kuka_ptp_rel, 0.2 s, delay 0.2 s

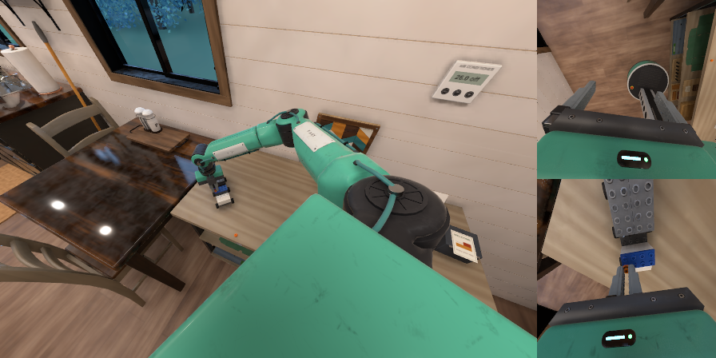R joints 75 36 -101 75 -97 68 64, 662 -258 122, -1 0 -100, -39 -92 0, 8. L joints 144 78 -122 129 111 -100 50, 391 374 500, 0 0 -100, 0 -100 0, 110. Torso joints 771. Base. Head -46 49. Camera 110 -55 796, 46 -47 -75, -72 -70 0

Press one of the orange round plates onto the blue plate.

R: PTP_REL {A1 -0.72, A2 -0.47, A3 -0.06, A4 -1.05, A5 -0.12, A6 -0.62, A7 -0.44}
R: GRIP(0.3)
L: PTP_REL {A1 -0.12, A2 -0.19, A3 -0.05, A4 -0.17, A5 -0.02, A6 0.13, A7 -0.05}
